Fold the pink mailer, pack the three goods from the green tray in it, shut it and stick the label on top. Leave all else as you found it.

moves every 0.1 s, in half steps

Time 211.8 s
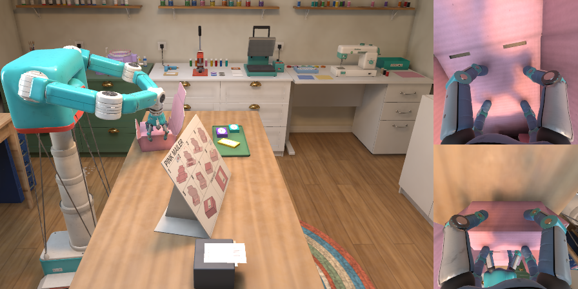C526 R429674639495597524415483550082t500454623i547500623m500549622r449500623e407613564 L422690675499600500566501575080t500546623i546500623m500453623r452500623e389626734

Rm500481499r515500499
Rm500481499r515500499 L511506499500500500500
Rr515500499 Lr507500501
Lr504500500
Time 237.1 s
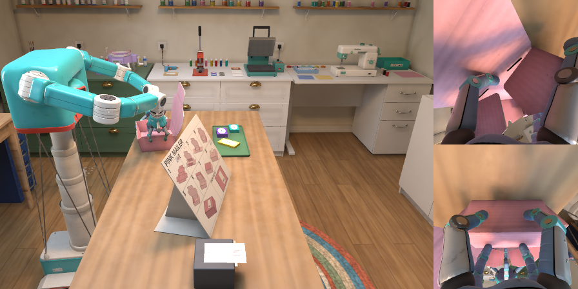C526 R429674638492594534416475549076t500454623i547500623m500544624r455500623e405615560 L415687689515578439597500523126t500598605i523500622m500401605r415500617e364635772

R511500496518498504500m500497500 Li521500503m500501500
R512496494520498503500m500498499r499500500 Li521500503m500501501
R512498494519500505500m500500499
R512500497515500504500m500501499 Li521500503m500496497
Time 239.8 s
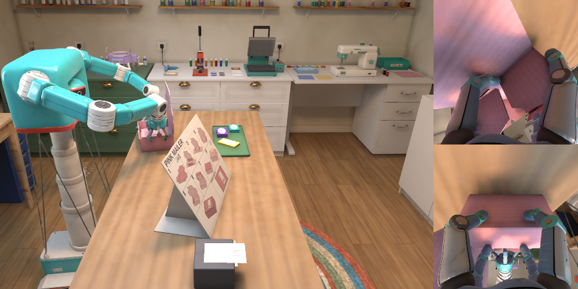C526 R429672637489587548417465543079t500454623i547500623m500546623r453500623e402619553 L415687689515577438597500522126t500581617i521500622m500407611r415500617e364635772

R510510503493500499500 L504526498
R509516505484500498500 L504528498
R509518505481500495500
R509516505481500495500
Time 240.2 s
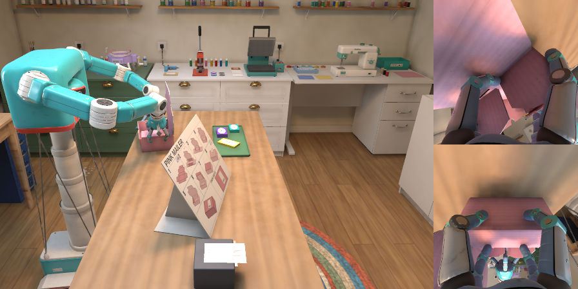C526 R429674637491591541416471546079t500454623i547500623m500546623r454500623e403618556 L415687689515577438597499522126t500581617i521500622m500407611r415500617e364635772

R509514505480500497500
R509512505478500495500r501500499
R509512505477500494500
R509512505478500495500e508468506
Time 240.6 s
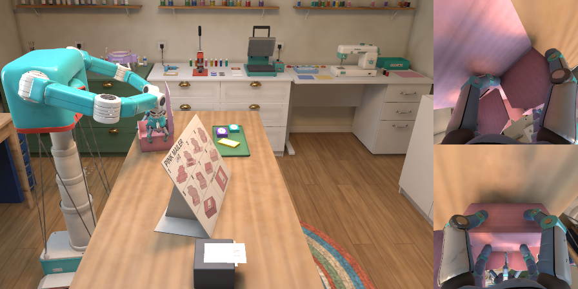C526 R429675637494596528415480549079t500454623i547500623m500546623r454500623e406615561 L415687689515577438597499522126t500581617i521500622m500407611r415500617e364635772

R509510505487500497500e504474495
Rr499500501e500480484
hold
hold
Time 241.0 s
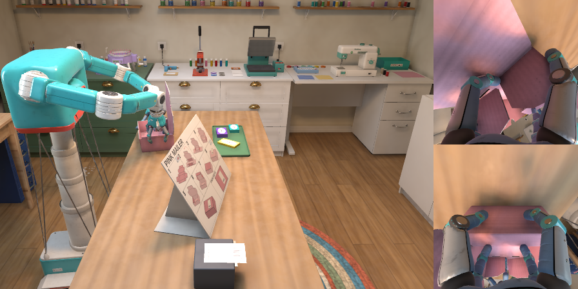C526 R429676637496598521415485551079t500454623i547500623m500546623r453500623e407613564 L415687689515577438597499522126t500581617i521500622m500407611r415500617e364635772

hold
R509510505490500497500t500505500i495500500m500495500r505500500
R509516505481500495500
R509516505478500495500t500505500i495500500m500495500
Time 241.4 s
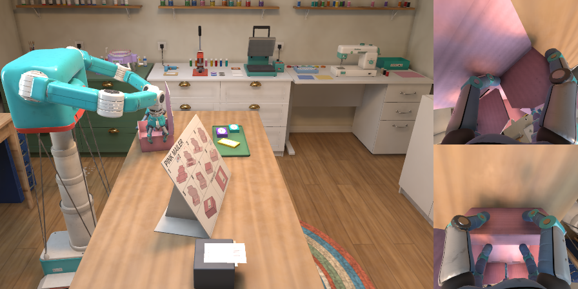C526 R429677637498599512415492552073t500458623i543500623m500544623r456500623e407612567 L415687689515577438597499522126t500581617i521500622m500407611r415500617e364635772

R510516503480500497500t500501500i499500500m500499500r501500500
R509518505482500496500t500508499i488500498m500487498r513500498
R508518506485500496500t500518495i474500493m500474493r526500493
R509512505491500498500t500526492i464500487m500464487r536500487
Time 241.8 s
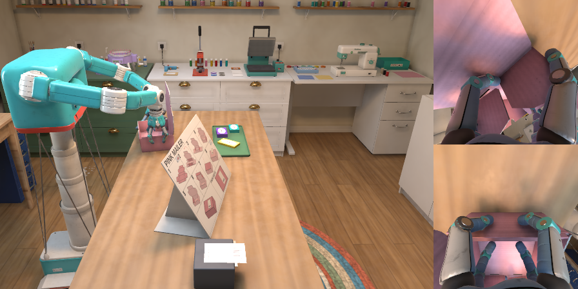C526 R429680637501600500415500552048t500467621i532500621m500529620r471500620e409612573 L415687689515577438597499522126t500581617i521500622m500407611r415500617e364635772

Rt500495501i505500501m500505501r495500501
Rt500488503i513500503m500519505r481500505
Rt500484504i516500504m500527507r473500507
Rt500492502i513500502m500520503
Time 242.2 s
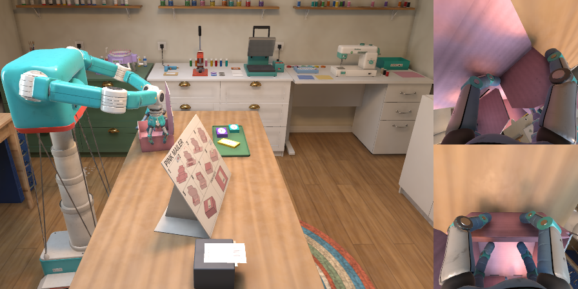C526 R429680638501600500415500552070t500458624i541500624m500541624r459500624e409612574 L415687689515577438597499522126t500581617i521500622m500407611r415500617e364635772

Rt500499500i503500500m500513501r497500500
Rt500503499i498500499m500504500r503500499
Ri496500499m500495499r505500499
Rm500491499r505500499
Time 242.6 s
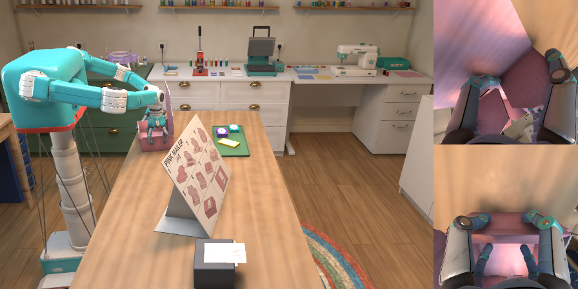C526 R429680638501600500415500552073t500460623i541500623m500546624r457500623e409612574 L415687689515577438597499522126t500581617i521500622m500407611r415500617e364635772

Rt500503499i497500499m500499499
Rt500513497i483500496m500487498r518500496 L506530499
Rt500521494i472500491m500476494r529500492 L506532499
Rt500517495i476500493m500478495r524500493 L506534499
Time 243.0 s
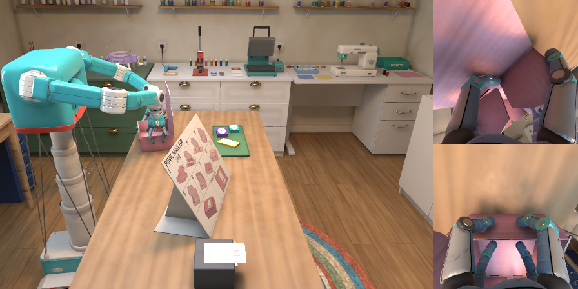C526 R429680637501600500415501552046t500471621i529500620m500530621r474500620e409612574 L415687689515577438597500523126t500581617i521500622m500407611r415500617e364635772

Rt500513497i484500496m500488497r513500497 L504538501
Rt500505500i493500499m500502501r498500502 L504540501t500506498i513500502m500503503
Rt500502501i496500501m500509503r494500504 Lt500504499i518500502
Rt500501501i498500501m500511504r492500504 Lt500500501i520500503
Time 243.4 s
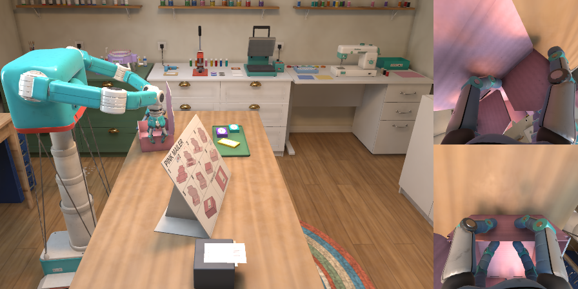C526 R429680637501600500415501552043t500472622i528500622m500528621r474500621e409611573 L415688690515578439597499523126t500585616i518500620m500408612r415500617e364635772

Rt500501500i499499500m500509502r492499502 Lt500502499
Rt501500500i500499500m500507501r495499501 Li521500505
Ri501499500m500505500 Lt500503497
Rt500499500m500504500
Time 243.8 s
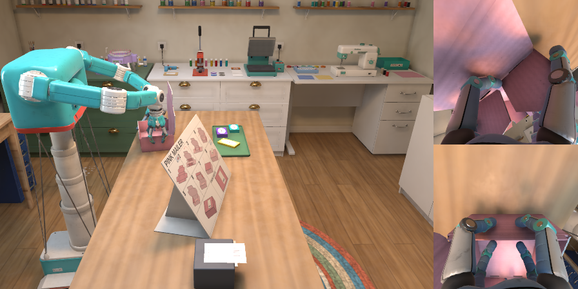C526 R429680637501600500415501552052t500470622i530500622m500536623r468500622e409611574 L415688690515578439597499523126t500587616i518500619m500408612r415500617e364635772

R508506509501500498500t500502500i497499500m500499500r503499500
R515508507505500481500t500514495i481499493m500482495r519499493
R523510503511500460500t500526487i465499481m500464484r536499481
R526510503514500450500t500533480i457500468m500456473r543500470
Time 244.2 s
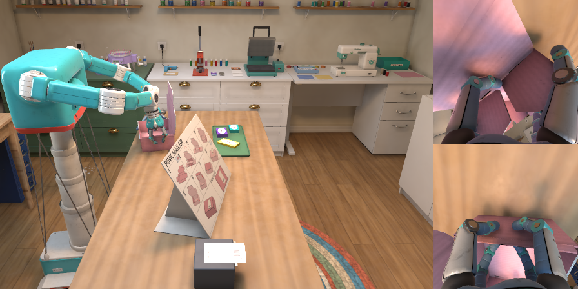C526 R432680636520598504416515553028t500479620i522500619m500521618r482500618e408611570 L415688689515578439597499523126t500587614i518500619m500409613r415500617e364635772

R526508503515500448500t500527482i463499472m500467479r533499477 L504534498
R528506504517500447500t500519488i469500479m500479488r525500483 Lt500499501i517500505m500502502
R526504505517500447500t500511494i478500487m500493498r514500492 Li521500505
R528504504518500445500t500505497i485500493m500500502r508500495 L503534500496500502500m500502501
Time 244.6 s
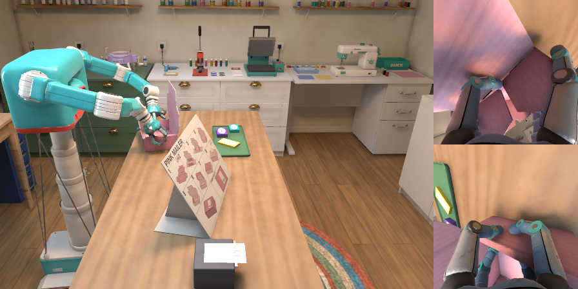C526 R436681635551585512425538554011t500486617i516500617m500511613r489500616e406613563 L416688689515578439597499523126t500587614i517500619m500410614r415500617e364635771

R527506501517500447500t500501500i491500497m500506505r503500498 Lt500499501i521500505
R521508496512502466500t500496502i497500500m500511506r498500500 Lt500494505
R516506492t500492503i503500502m500515506r494500501 Lt500487508i521500506
R516508487t500490503i507500503m500515504r491500502 Lt500482510
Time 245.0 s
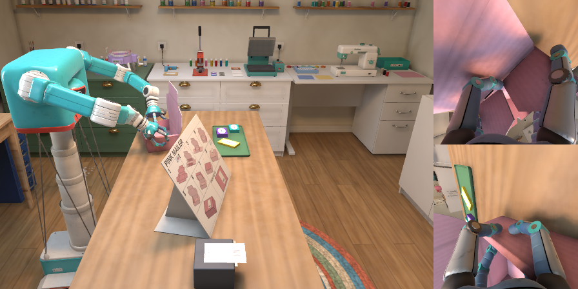C526 R439680635570568519436550558027t500481619i516500618m500522620r482500619e404618559 L416688689516577438597499524126t500586616i515500619m500415618r415500617e364635771

R516512482t500492505i510500506m500513505r490500505 Lt500480510
R514512486m500501503r493500505 Li521500506
R513510490497502500500t500498502i505500503r497500504
hold
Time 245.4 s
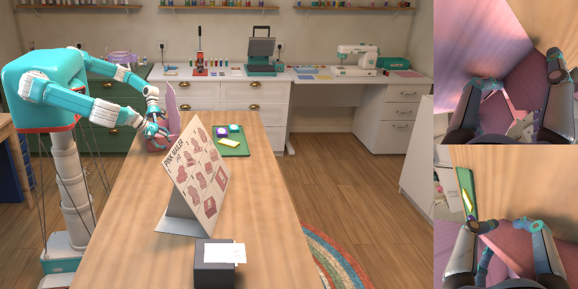C526 R439681633571568519436551558040t500475623i525500623m500529624r471500624e404618558 L416688689517577438597498525126t500584618i515500619m500415618r415500617e363635772

Rm500495499r502500501
R507504501500500500500m500494499r503500500 L509506502500500500500
Rr504500499
Rm500493498r504500499 L506512499499502502500t500510494i513500503m500499500
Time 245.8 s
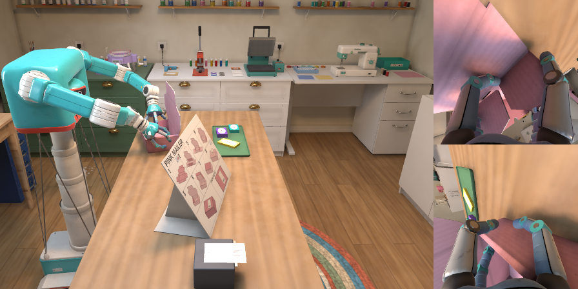C526 R439681633571567520436550558038t500475623i525500623m500527624r473500624e404618557 L417687689518577438597498526126t500575622i521500622m500415618r415500617e364635772

Rr503500499 L502514501t500519487i516500502
Rr503500499 Lt500521485i518500503
Rm500494498 Lt500509493i519500503
R507508498r503500498 L496530505500502503500t500498502i520500503
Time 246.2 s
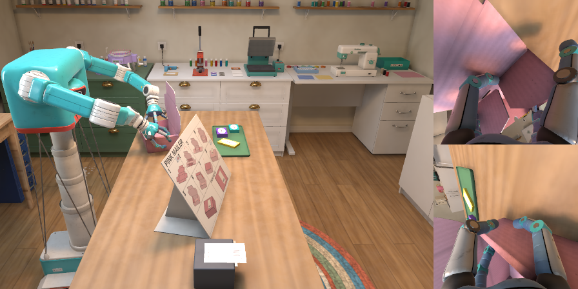C526 R439680633571567520436550558038t500475623i525500623m500526623r474500624e404618557 L417687689517576438597498525126t500595609i524500622m500415617r415500617e364635772

R508512496496502502500 L488546503499506504500t500493506i521500503
R509514495 L486550502t500493505
R508512496496502502500m500494499r503500499 Li522500504
L492544501i522500504
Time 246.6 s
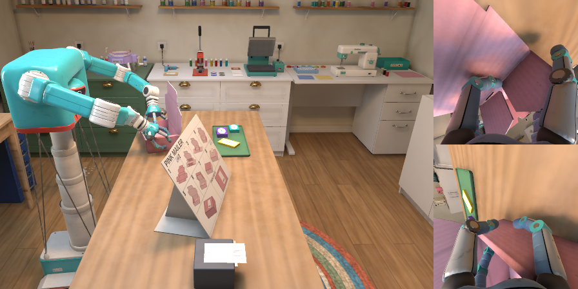C526 R440681633571568519436551558036t500475623i525500623m500525623r473500623e404618558 L416688689516577438597497522126t500588615i517500620m500415617r415500617e364635772

R508510499r504500499 Lt500499501i521500505
Li521500505
Rm500496499r505500499 Li521500505
R509516495 Li521500506
R510522490 Li521500506
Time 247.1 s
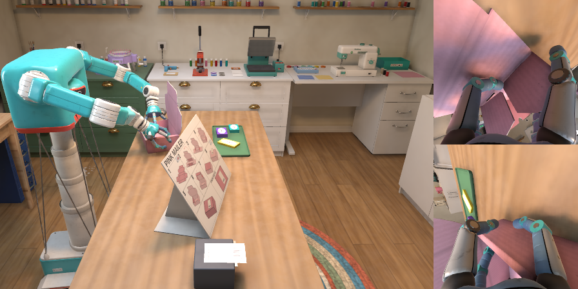C526 R440681633571568519436551558035t500475623i525500623m500524623r474500623e404618557 L416688690516577438597497522126t500587615i514500618m500415617r415500617e363635772

R510526487m500497499 Li521500506
R510528487 Li521500506
R510532485 Li521500506
R511536483m500499500r506500499
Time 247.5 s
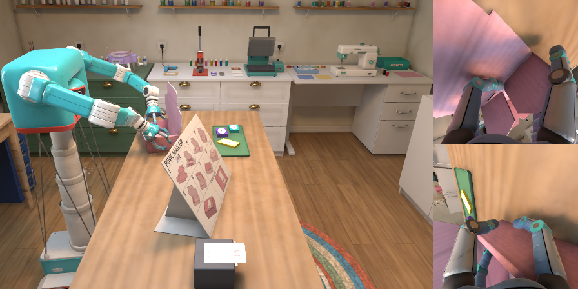C526 R440682632570568519436550558034t500475623i525500623m500523622r473500623e403619557 L416688690516577438597497522126t500587615i513500618m500415617r415500617e363635772

R511540483r507500498 Li521500506
R511544483m500499500
R510546485r510500498
R508548486r512500497
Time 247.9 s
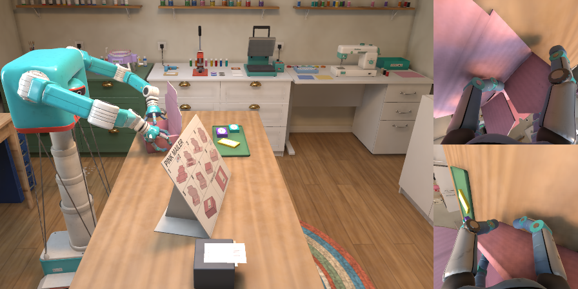C526 R440685631569569521434549557038t500475623i525500623m500526623r469500624e403620556 L416688690516577438598497522126t500587615i513500618m500415617r415500617e363635772

Rr514500497 Li521500506
Rr515500496
Rr516500496
Rr517500496 Li521500506
R508538486m500496499r518500495
R511542483r519500495
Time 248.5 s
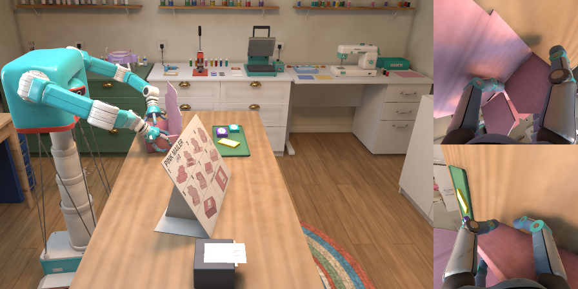C526 R440685632569569522433548557037t500475623i525500623m500526623r469500624e403620556 L416688690516577438598497522126t500587615i512500617m500415617r415500617e363636772

R510546480m500495499r520500494 Li520500507
Rr521500494
Rr521500493
Rr522500493
Rr523500492
R510546480
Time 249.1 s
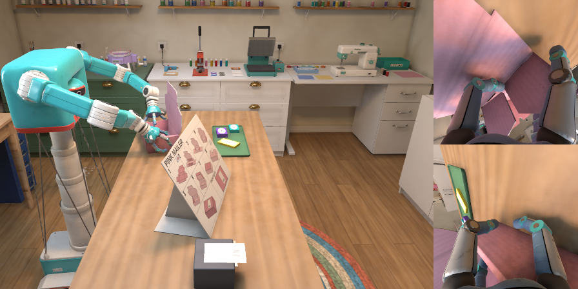C526 R440685632568570522433548557037t500475623i525500623m500525623r470500624e403620556 L416689690516577438598497522126t500587615i511500617m500415617r415500617e363636772

R510552480r524500491
R512554479r525500491
hold
Rr526500490
hold
Rr527500489
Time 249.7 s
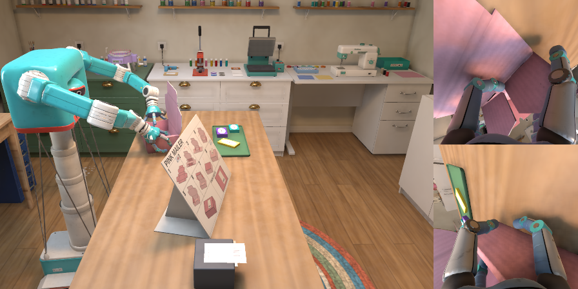C526 R440685632568570523432547557036t500475623i525500623m500525623r471500624e403620556 L415689690516577438598497522126t500587615i511500617m500415617r415500617e363636772

R512548479t500501500i498500499r514500495
R510538480t500507498i489500496m500489496r516500494
R509526482t500514494i479500490m500479490r525500489
R510514485t500518491i474500486m500471485r533500483
R510504487t500511494i483500491m500474487r530500486 L495536496498500506500i520500507
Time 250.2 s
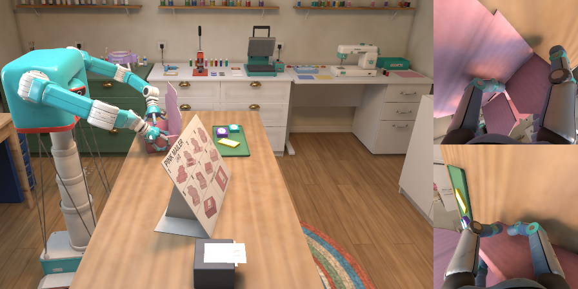C526 R440685631568570522433548556022t500487618i508500616m500523622r473500623e403619555 L415689689516577438598498522126t500587615i510500617m500415617r415500617e363636772

R513492493t500489505i515500508m500500501r505500500
R515488494t500486507 Li520500507
Rm500502501r504500500
Ri509500503r507500498 Li520500508
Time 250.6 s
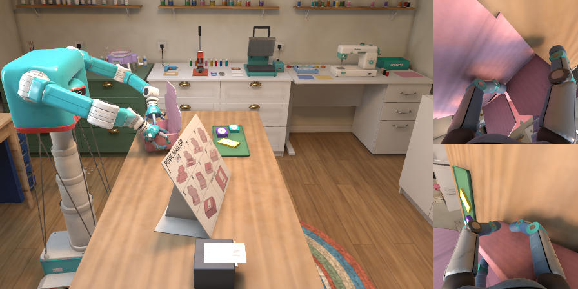C526 R440682631569569521434549556033t500478622i520500623m500524624r472500625e403618555 L415689689515577438598498522126t500587615i508500616m500415617r415500617e363636771

hold
Rm500499500r509500497
Rm500498500r510500497 Li520500508
R515514491
R514520488r511500496
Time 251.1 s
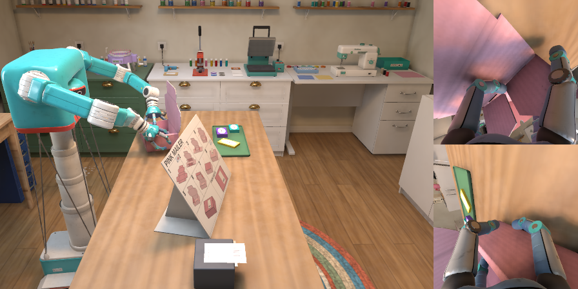C526 R440682631570569521434550556034t500477623i523500623m500525624r472500625e403618555 L415689689515577438598498522126t500587616i507500616m500415617r415500617e363636771

R514524488m500497499r512500496 Li520500508
R514524488r513500495
R514524488r514500495 Li520500508
R514526488m500496499
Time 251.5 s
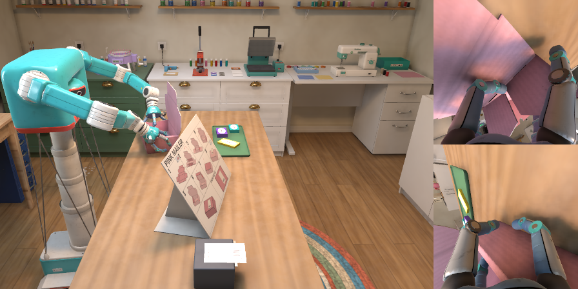C526 R440685630569569522433550556035t500477623i523500623m500525624r473500624e402620554 L415689689515577438598498522126t500587616i507500616m500415617r415500617e363636771

R514532488m500496499r515500495
R516536487m500495499r516500494
R516536487
Rr517500494
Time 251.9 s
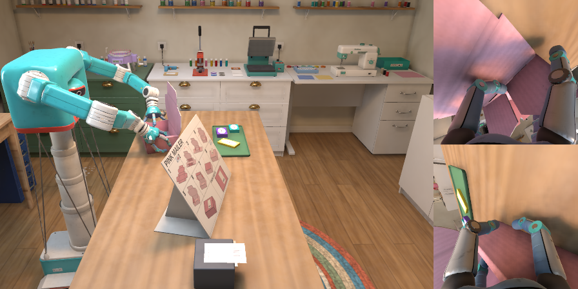C526 R440685630569569522433548556034t500477623i523500623m500524623r473500624e402620554 L415689689516577438598498522126t500587616i507500616m500415617r415500617e363636771

Rr517500493
Rm500495498r518500493
R514536486r519500493
R516542482r519500493
R516544480r520500492
Li520500508
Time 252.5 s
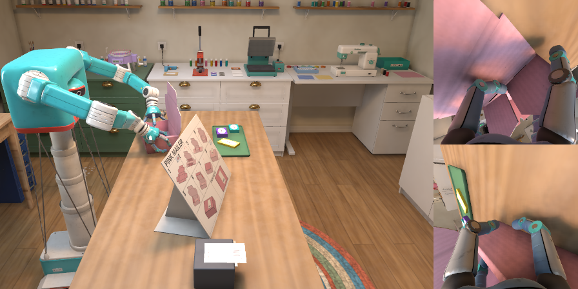C526 R440685630568570523433548556033t500477623i523500623m500524623r473500624e402620554 L415689689516577438598498522126t500587616i507500616m500415617r415500617e363636771

R516544480r521500492
Rm500495499r522500491
hold
R516546480r523500491
R516550480
R516554480r524500490
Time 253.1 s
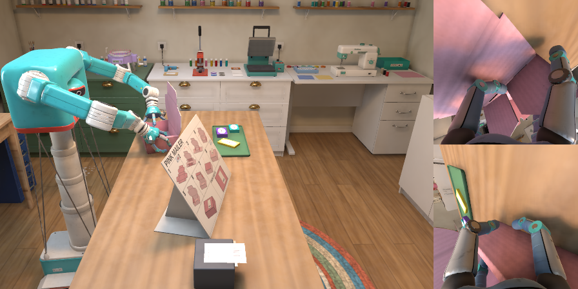C526 R440685631568570523432548556033t500477623i523500623m500524623r473500624e402620554 L415689689516577438598498522126t500587616i507500616m500415617r415500617e363636771

Rr525500490
Rm500495499
Rr526500489
Rm500495499
R516548480r526500489
R515538481r527500488e494516495
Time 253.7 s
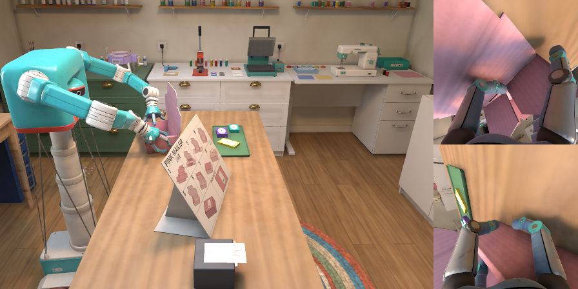C526 R440685631568570523432547556033t500477623i523500623m500523623r474500624e402620554 L415689689515577438598498522126t500587616i507500616m500415617r415500617e363636771

R516526482
R515516484r528500488 Li520500508
R514504486r528500487
R514494488r528500487 Li520500508
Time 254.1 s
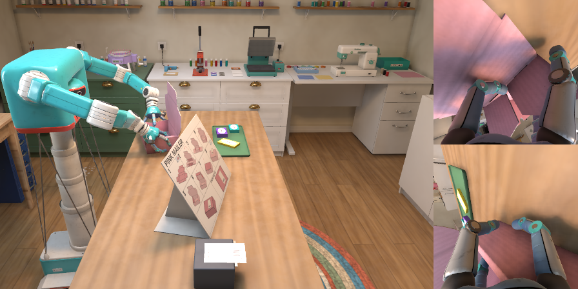C526 R440685630568569522433548556033t500477623i523500623m500524624r474500624e403619554 L415689689515577438598499522126t500587616i506500615m500415617r415500617e363636771

R515488491m500494498 Li520500508
R513496493r527500486
Rr527500486 Li520500509
hold
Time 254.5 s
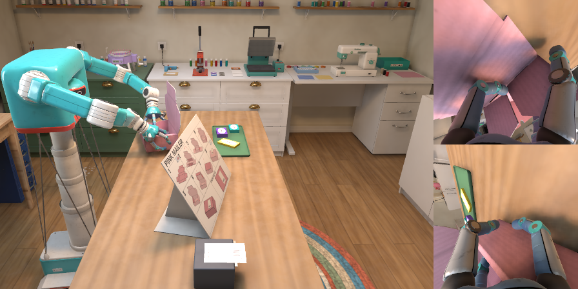C526 R439682630570568522433550556032t500477623i523500623m500522623r477500624e403618554 L415690689515576437598499522126t500586616i504500615m500415617r415500617e363636771

Rm500497498
R516510490
R517516488m500497499 Li520500509
R517520485
R517522485m500497499r526500485
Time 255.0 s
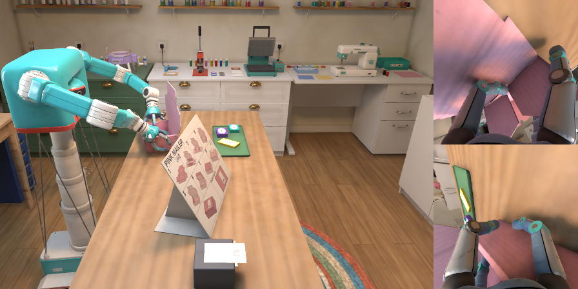C526 R440683630570568523433550555032t500477623i523500623m500522623r477500624e402618554 L415690689515576437598499522126t500586616i504500616m500415617r415500617e363636771

R518524484m500497499
R518526484
R518528484m500497499
R518534484m500498499
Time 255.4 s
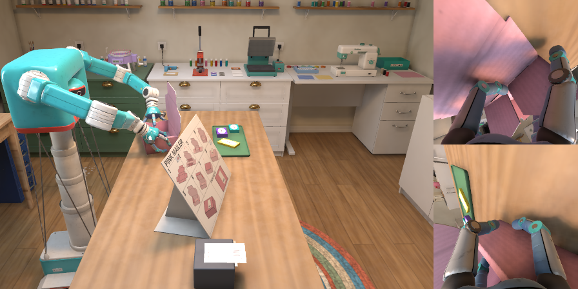C526 R440685630569568523433549555032t500477623i523500623m500522623r477500623e402619553 L415690689515576437598499522126t500586616i504500616m500415617r415500617e363637771

R518538484
Rm500498500
Rr526500485
hold
Rm500499500
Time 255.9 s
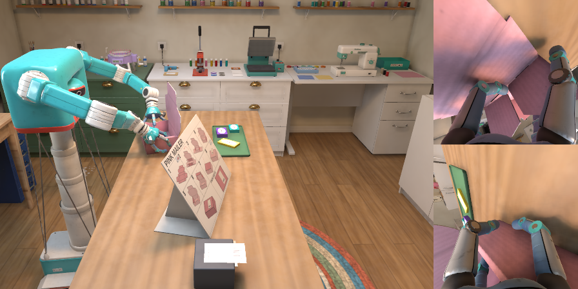C526 R440685630569569523433548556032t500477623i523500623m500523623r476500623e402619554 L415690689515576437598499522126t500586616i504500616m500415617r415500617e363637771

R516538482
R519542479
R519546476
hold
Rm500499500
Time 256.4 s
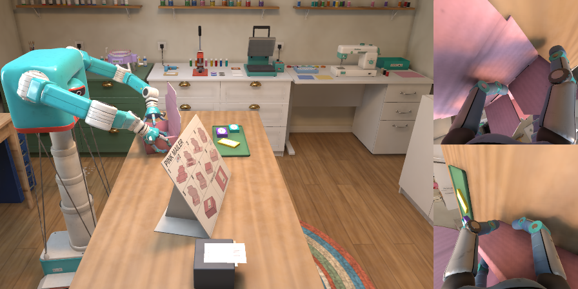C526 R440685630568569523432548556032t500477623i523500623m500523623r476500623e402619553 L415690689515576437598499522126t500586616i504500616m500415617r415500617e363637771

hold
hold
R517550478m500499500
R519554479
Rr528500486
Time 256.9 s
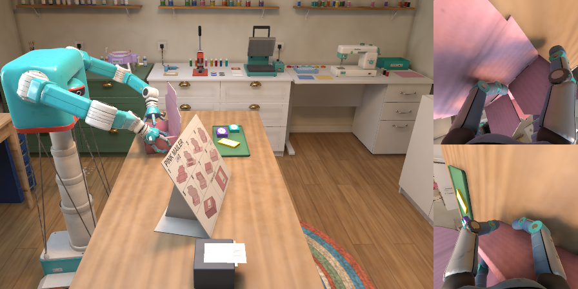C526 R440685630568569523432548556033t500477623i523500623m500523623r476500623e402619554 L415690689515576437598498522126t500586616i504500616m500415617r415500617e363637771

hold
hold
hold
R521540486492508494500 L502520504
R526528493492506494500 L501510506
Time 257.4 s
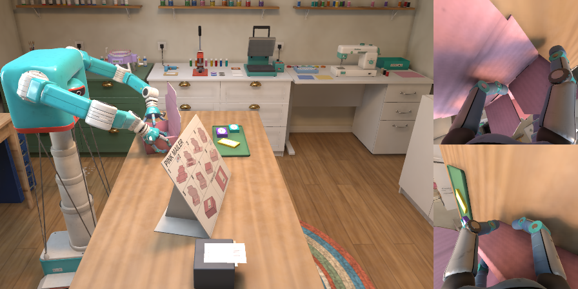C526 R440685630568570523432548556033t500477623i523500623m500523623r476500623e402619554 L415690689515576437598499522126t500586616i504500616m500415617r415500617e363636771

R530516498495504493500r528500486 L502504507i520500508
R530506504494502495500m500499499 L507498508i520500508
R525494510495500496500 L505494507i520500506
R519484512494500501500m500501500r520500489 L503490510i518500504
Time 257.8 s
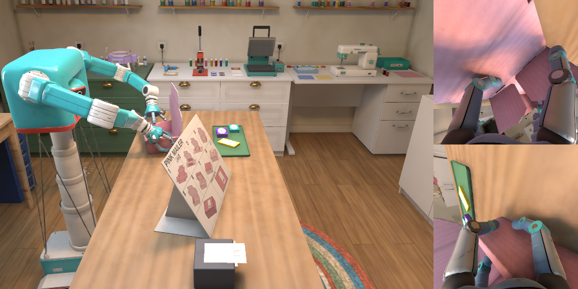C526 R443684631568569525431550552032t500477623i523500623m500522623r487500619e403617554 L414687689514577437598500522126t500586616i517500623m500415617r415500617e363635773

R505470507490502515500r511500493 L496482530i514500501
R493462502485502532500r505500497 L492472552i510500498
R484456500483502540500r500500499 L487468561i504500498
R484456500482502542500r497500501 L484470562i498500499
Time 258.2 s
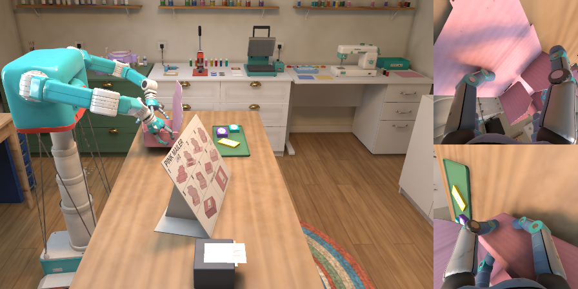C526 R443676631557580520424542549033t500476623i524500624m500523623r495500616e406605557 L412681697514577437598500522126t500587615i532500624m500415617r415500617e358630780

R487462507484500543500t500501500r494500503 L483478563i496500500
R486470517484500543500i499500499r492500503 L481484566
R486480527484500543500i498500499r491500504 L478486567
R487486536484500543500t500503499i499500499r491500503 L478490567
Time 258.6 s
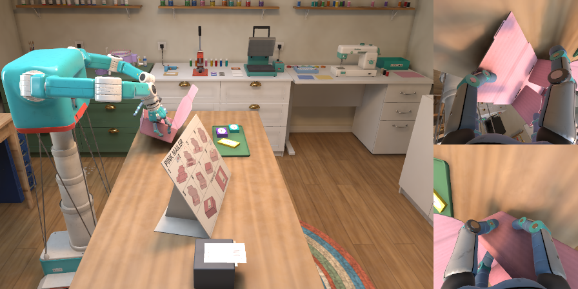C526 R437667634526596508413520546035t500475624i523500623m500523623r486500620e408597565 L405675712514577437598500522126t500587615i529500623m500415617r415500617e348623788

R489492543485500542500i500500501r492500503 L480492568i499500500
R491494544487500538500t500503499r493500502e508482552 L480492564
R496498530491500524500i500500501 L489496540
Rm500498499 L500502516
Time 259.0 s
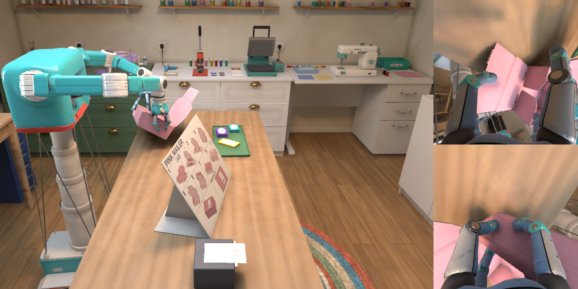C526 R433665641501600500411501545034t500477623i524500624m500525624r478500622e410598579 L400672724514577437598500522126t500586616i528500623m500415617r415500617e339618793

R509504502499500502500r499500501
Rm500497499 L508504503
hold
Rm500496499 L506504505498498499500
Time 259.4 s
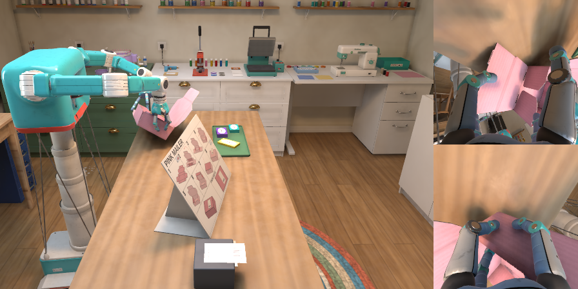C526 R434665641500600499411500545034t500477623i523500624m500525623r477500623e410598579 L400672724513577437598500522126t500586616i528500623m500415617r415500617e339618793

hold
R506502505 L506504502500500500500
Rm500496499 L506506502
Ri500500499
